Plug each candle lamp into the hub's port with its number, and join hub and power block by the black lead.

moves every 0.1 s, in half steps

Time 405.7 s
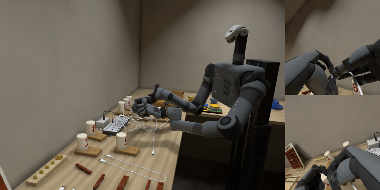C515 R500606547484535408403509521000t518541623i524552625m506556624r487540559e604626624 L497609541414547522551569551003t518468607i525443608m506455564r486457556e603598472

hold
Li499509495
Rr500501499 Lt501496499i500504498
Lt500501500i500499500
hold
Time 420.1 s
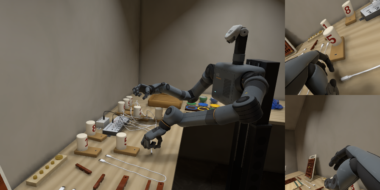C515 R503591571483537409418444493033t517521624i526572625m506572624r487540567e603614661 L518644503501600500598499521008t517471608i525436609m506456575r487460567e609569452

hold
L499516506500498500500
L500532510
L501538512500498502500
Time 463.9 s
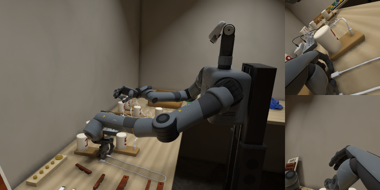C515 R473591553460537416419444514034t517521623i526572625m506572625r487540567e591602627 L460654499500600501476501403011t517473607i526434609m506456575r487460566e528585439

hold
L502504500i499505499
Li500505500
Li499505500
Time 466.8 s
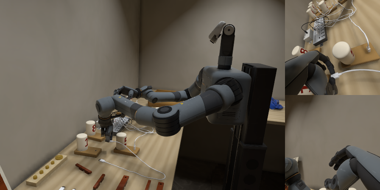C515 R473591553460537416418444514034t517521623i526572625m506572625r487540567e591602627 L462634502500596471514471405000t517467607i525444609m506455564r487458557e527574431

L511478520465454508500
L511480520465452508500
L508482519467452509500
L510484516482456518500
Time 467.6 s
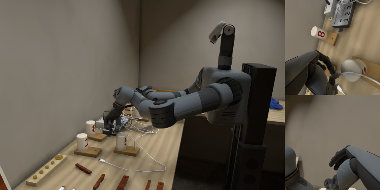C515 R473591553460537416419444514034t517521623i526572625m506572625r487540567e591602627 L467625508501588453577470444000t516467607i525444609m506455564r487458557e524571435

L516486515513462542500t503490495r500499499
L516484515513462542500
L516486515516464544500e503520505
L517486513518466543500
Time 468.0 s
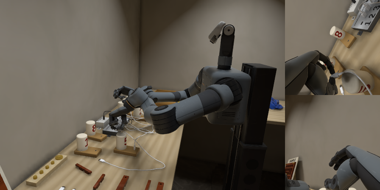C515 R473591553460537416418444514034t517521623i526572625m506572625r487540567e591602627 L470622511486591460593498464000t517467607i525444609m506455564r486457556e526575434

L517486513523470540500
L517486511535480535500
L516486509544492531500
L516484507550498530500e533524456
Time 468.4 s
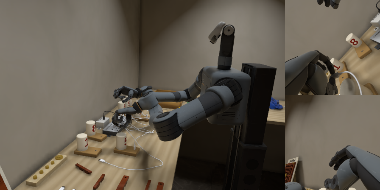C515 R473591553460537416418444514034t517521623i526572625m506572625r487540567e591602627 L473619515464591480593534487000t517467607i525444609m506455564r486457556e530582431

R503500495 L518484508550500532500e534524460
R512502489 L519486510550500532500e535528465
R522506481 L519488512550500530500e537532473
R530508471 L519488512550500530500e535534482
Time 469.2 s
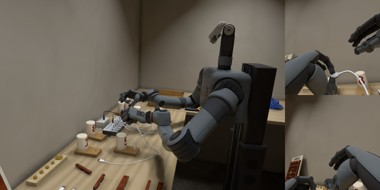C515 R484595542460537416419444514034t517521623i526572625m506572625r487540567e600613619 L480611522428558537569568527000t517467607i525444609m506455564r486457556e543595422

R528532459 L516490515529500518500e509524512
R515536464 L508492508517500511500
R502540473
R494538481
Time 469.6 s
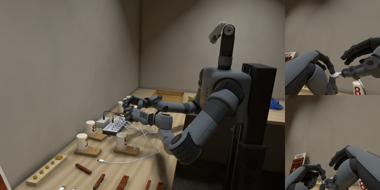C515 R488602535460537416419444515034t517521623i526572625m506572625r487540567e604619611 L482609524423546544562569536000t517467607i525444609m506455564r486457556e544598424

R493532485 L500500500500500500500
R496518491 L500500500
hold
hold
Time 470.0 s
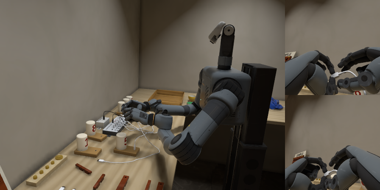C515 R487607533460537416419444514034t517521623i526572625m506572625r487540567e603621608 L482609524423546544562569536000t517467607i525444609m506455564r486457556e544598424

hold
hold
hold
R500498500
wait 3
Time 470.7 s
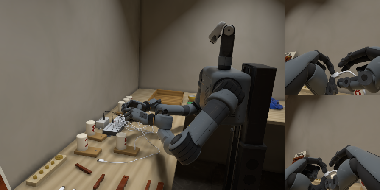C515 R487606533460537416419444514034t517521623i526572625m506572625r487540567e603621609 L482609524423546544562569536000t517467607i525444609m506455564r486457556e544598424

R499498496497506488500t500501500
R498496492493512477500t501509499i500496499m500496499r500500499
R500496492492516471500t500502500i500498500m500498500r500501500
R500496492491520467500t500506499i500497499m500497499r500500499
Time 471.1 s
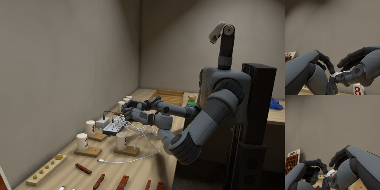C515 R487606532459540418412459525027t517526623i526570624m506570624r487541566e605625600 L482609524423546544562569536000t517467607i525444609m506455564r486457556e544598424

R500496492489522461500t501515496i499492499m500492498r500500498
R498496492489522459500t500501500i500499500m500499500r500500501
R499498494492520463500t501509498i500495499m500495499r500500499e487512439
R498498492493518469500t499491502i500503501m500503501r500500502e478504466
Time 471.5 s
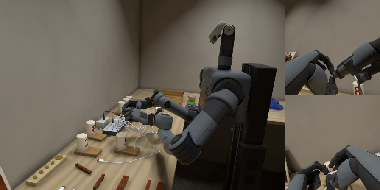C515 R487605530458545421410488541014t518534621i525565623m506565623r487540565e605630583 L482609524423546544562569536000t517466607i525444609m506455564r486457556e544598424

R496500491495514477500m500502501r500500501e476502485
R495504489497508484500t499495502i500501501m500500501e478500493
R496504493498504492500t500503501i500496500m500496501e487500499
R499500496
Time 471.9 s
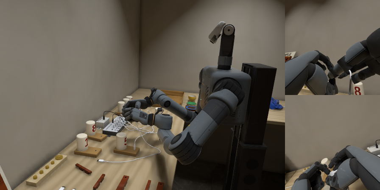C515 R486606529458547423411498547018t517530624i525565624m506564625r487540567e601630581 L482609524423546544563569536000t517466607i525444609m506455564r486457556e544598424

Rt500505500i500495500m500495500
Rt500505500i500496500m500495500
Rt500504500i500496500m500495500
Rt500504500i500495500m500495500
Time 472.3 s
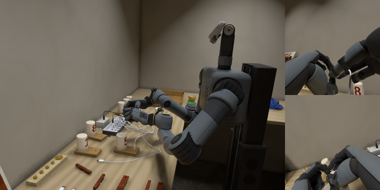C515 R486606529458547423411498546009t517534624i525561625m506559625r487540567e601630581 L482609524423546544562569536000t517466607i525444609m506455564r486457556e544598424

Rt500505500i499494500m500494500 Lt502494497i500507495
Rt500506500i499494500m500499500 Lt501497499i499505497
Rt500506499i499492499m500501499 Lt501496498
Rt500507499i499491499 Lt501494498i499506497
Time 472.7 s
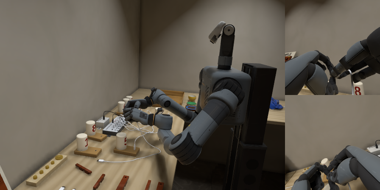C515 R486606529458547423412497547003t517537624i524558626m506557625r487540567e601630581 L482609524423546544562569536001t518467607i525444608m506455564r486457556e544598424

Rt500502499i499491498 Lt501493497
Rt500502499m500499500 Lt502492497i500508496
Rt501514496i499489496m500493498r500500499 Lt502491496i499508495
Rt503525490i499484494m500488495r500500497 Lt502489495i499509494
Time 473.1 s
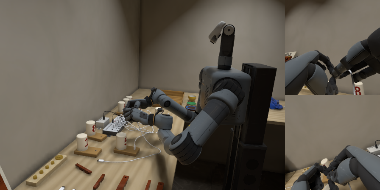C515 R486606529458547423412497547000t517540624i524555626m506557625r487540566e601630581 L482609524423546544562569536001t518468607i525445608m506455564r486457556e544598424

Rt504532485i498480491m500485492 Li499509495
Rt504530485m500484492r500500497
Rr500500497
Rr500500497
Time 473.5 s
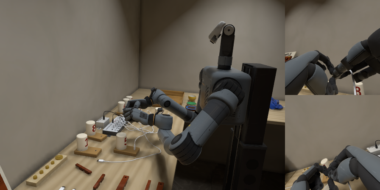C515 R486606529458547423412497547000t517543623i524552625m506558625r487541562e601630581 L482609524423546544562569536001t517467607i525445609m506455564r486457556e544598424

Rr500500497 L500500500
Rr500500497
hold
Rr500501497
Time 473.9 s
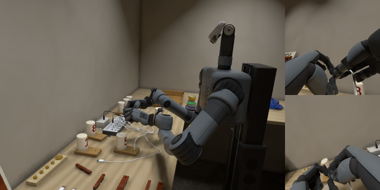C515 R486606529458547423412497547000t517543623i524552625m506558625r487541559e601630581 L482609524423546544562569536001t517467607i525445609m506455564r486457556e544598423

hold
Lt501494498i499505497
Rr500501499 Lt500499500i500501500
Lt500501500i500499500
Lt500502500i500498500
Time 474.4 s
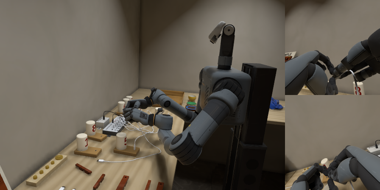C515 R486606529458547423412497547000t517543623i524552625m506558625r486542556e601630581 L482609524423546544562569536001t517468607i525445609m506455564r486457556e544598423

Lt500503500i500497500
Lt500504500i500496500
Lt500504500i501490501m500501504r500501503
Lt500502500i501489501m500500506r500501505
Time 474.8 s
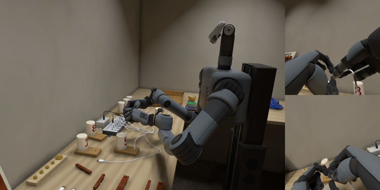C515 R486606529458547423412497547000t517543623i524552625m506558625r486542556e601630581 L482610524423546544562569536007t517472607i525440608m506456566r487458558e544598423

Li501490501m500500506r500501505
Li501493501m500500506r500501505
L502496500i500495502m500500505r500501505
L509494494m500500504r500501504
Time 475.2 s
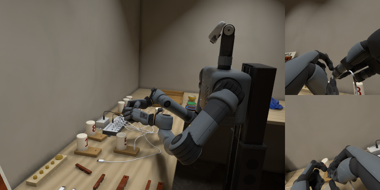C515 R486606529458547422411498546000t517543623i524551625m506558625r486542556e601630581 L482609524423546544562569536012t517472607i526431609m506456573r487459564e544598423

R500500500 L515490484i500502500r500501503
L521488475i500504499
L521490475
L511494487i500503500
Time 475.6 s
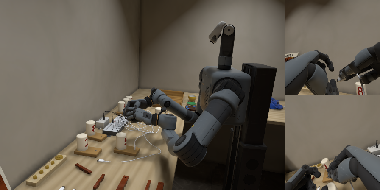C515 R486606528458547422411497546000t517543623i524551625m506558625r486542556e601630581 L487607519423546544563569536010t517472607i526435609m506456574r487460566e547596419

hold
hold
hold
R479508509510494500500 L503502493
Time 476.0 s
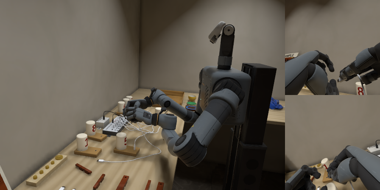C515 R485606529459548423411497546000t517543623i524551625m506558625r486542556e601630581 L486607519423546544562569536009t517472607i526436609m506456574r487460566e547596419

R459518517521488502500 L503502487
R446522524531484501500 L502502483
R444522525537482500500 L502502481500498500500
R444520523543478501500 L505502478e506488482
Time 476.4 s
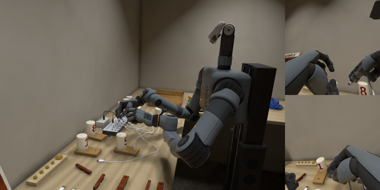C515 R474612533468566432406487532000t517543623i524551625m506558625r486542556e588626592 L487607515423546544562569536009t517472607i526436609m506456574r487460566e549595416

R446520522546476502500 L505502476
R446520522548474502500 L505502476
R445520520549474501500 L505504476
R447520520549474501500 L505502476
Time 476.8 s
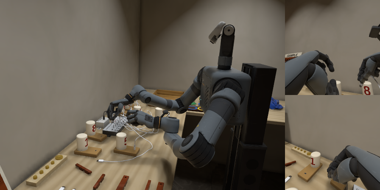C515 R463617538479586454402479506000t517543623i524551625m506558625r486542556e571616602 L488608510423546544562569536009t517472607i526436609m506456574r487460566e551592411

R447520520549474501500 L505502476
R447522520548476502500 L505502478
R449526520543476501500 L504502481
R453532519539478501500 L502502483502498500500
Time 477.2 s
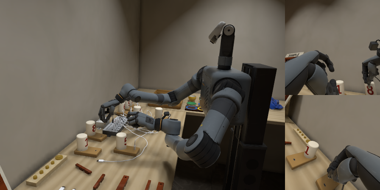C515 R452623544485597482404481480000t517543623i524551625m506558625r486542556e557604605 L489608505423546544562569537009t517472607i526436609m506456574r487460566e554590407

R456536516535482502500 L503502485
R468544511527486502500
R481550506516492500500 L502500498
R493552504508496500500
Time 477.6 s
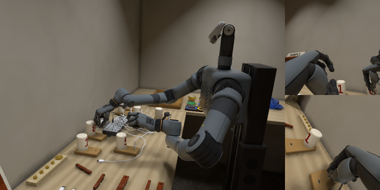C515 R446633546485599498406486468000t517543623i524551625m506558625r486542556e552600602 L489609504423546543562569538009t517472607i526436609m506456574r487460566e555589406

R498544502
R500526500
hold
hold
hold
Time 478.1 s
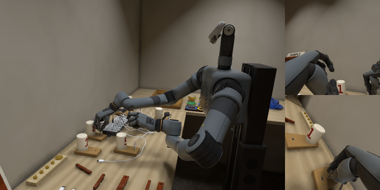C515 R446638546485599499406485468000t517543623i524551625m506558625r486542556e552602601 L490609504423546543562569538009t517472607i526436609m506456574r487460566e555589406

hold
R503504497498500500500
R509508494
R510508492498500498500
R508508490498502498500
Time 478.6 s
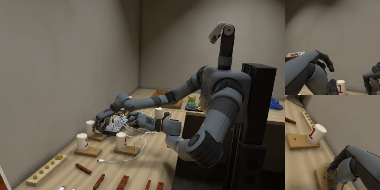C515 R447639545485599497406485468000t517543623i524551625m506558625r486542556e553603601 L490609504423546543562569537009t517472607i526436609m506456574r487460566e555589406

R505510493498502500500
R502512498
R500512502
R500512502
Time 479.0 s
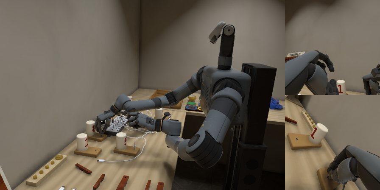C515 R447641544485599497406485469000t517543623i524551625m506558625r486542556e554604600 L490609504423546543562569538009t517472607i526436609m506456574r487460566e555589406

R500512502
R502512502
R502512502
hold
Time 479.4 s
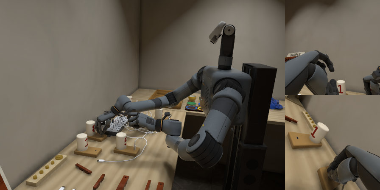C515 R448642544484599497406484469000t517543623i524551625m506558625r486542556e555604600 L490608504422546543562569538009t517472607i526436609m506456574r487460566e555589406

hold
R501516504t505530484i499482492m500482491
R503524503t505531483
R503528503i498481491m500482490e502500502
